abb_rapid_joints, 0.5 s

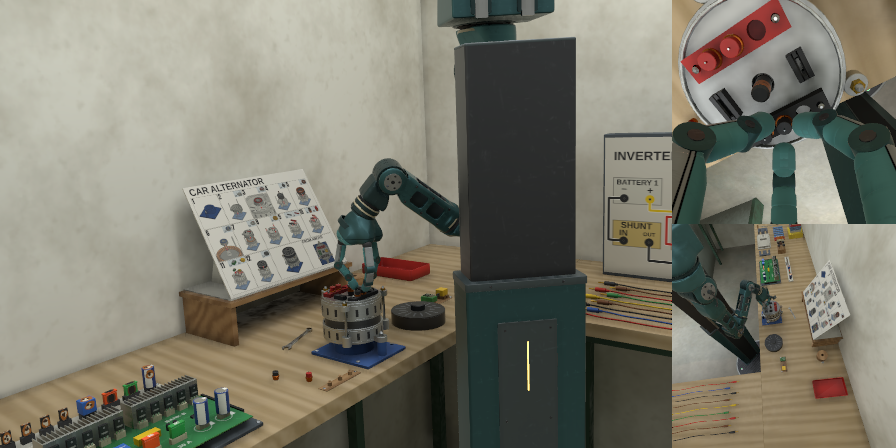R joints -105 -5 133 -18 -91 -157, 38 294 165, 0 0 -100, -24 -97 0, 17, tips 0 -17 152, 14 8 152, -15 9 152. Torso joints 823. Base. Camera -1363 409 552, 98 -5 -18, -6 -100 -6
MoveAbsJ [-104.8,-5.2,132.7,-18.1,-91.0,-157.4], vmax, fine, tool0;
g_MoveTo 17.5;
Set_thumb [0.0,-17.2,152.5];
Set_index [14.4,8.3,152.2];
Set_middle [-15.0,8.7,152.4];
Set_torso [823.2];
Set_base [0.0,0.0,0.0];

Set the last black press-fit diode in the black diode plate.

MoveAbsJ [-104.9,-3.2,135.1,-18.2,-95.3,-158.7], vmax, fine, tool0;
g_MoveTo 17.9;
Set_thumb [0.0,-17.3,152.5];
Set_index [14.4,8.7,152.2];
Set_middle [-15.1,8.8,152.3];
